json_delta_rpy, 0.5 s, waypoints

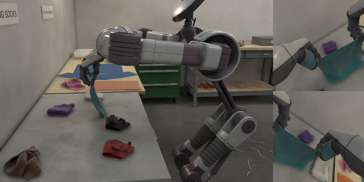R 666 -271 1008, -1 3 -100, 100 4 -1, 0, tips 22 52 152, 30 70 154, 6 68 153. L 668 -72 1009, -1 -5 -100, -100 3 1, 0, tips 20 -50 152, 30 -69 155, 6 -67 154. Base. Camera 586 1332 1394, -12 -95 -30, -99 12 1

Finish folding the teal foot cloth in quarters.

{"right": {"position": {"x": 97.1, "y": 0.2, "z": -66.7}, "rotation": {"roll": 0.0, "pitch": -0.3, "yaw": 0.0}, "thumb": {"thumb_x": 0.8, "thumb_y": 8.8, "thumb_z": -3.1}, "index": {"index_x": -0.5, "index_y": -8.6, "index_z": -3.1}, "middle": {"middle_x": 0.1, "middle_y": -0.1, "middle_z": -0.7}}, "left": {"position": {"x": 96.8, "y": 0.7, "z": -66.9}, "rotation": {"roll": -0.1, "pitch": -0.2, "yaw": 0.0}, "thumb": {"thumb_x": 2.4, "thumb_y": -11.0, "thumb_z": -3.8}, "index": {"index_x": -0.5, "index_y": 10.7, "index_z": -3.9}, "middle": {"middle_x": 0.3, "middle_y": 2.6, "middle_z": -1.5}}}
